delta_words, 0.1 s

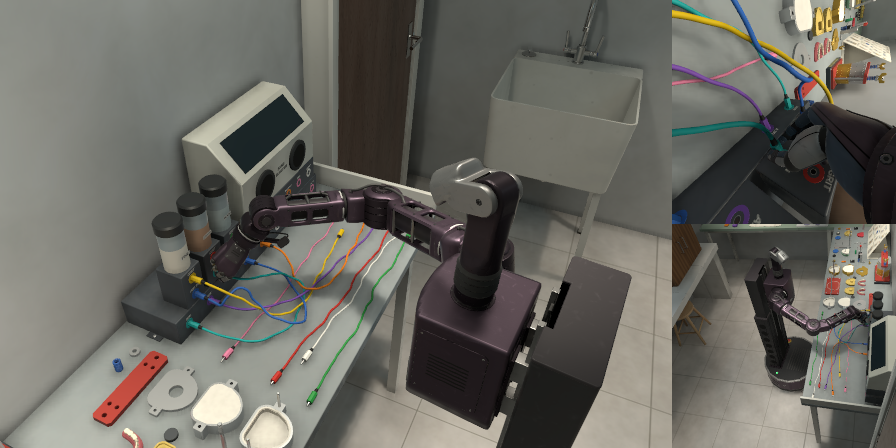R -261 909 964, -45 78 43, -40 26 -88, 6, tips 16 26 105, 13 52 106, 5 38 52, -8 36 47, -18 35 42. Base. Camera 1012, 0 62 79, 100 0 0

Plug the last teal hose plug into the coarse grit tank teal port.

R right 1 near 2 tipaway 0 open 7t497495500i499505499m500499503r500499503l500499503 B500500500
